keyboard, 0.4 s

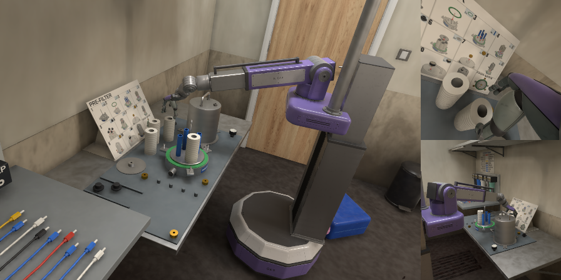R -126 693 1465, 0 100 0, -74 0 68, 73, tips 15 3 122, 24 91 122, 6 91 123, -9 31 78, -19 32 70. Base. Camera 1555, 7 49 87, 99 -14 0

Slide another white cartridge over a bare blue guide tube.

> d3 f4 s3
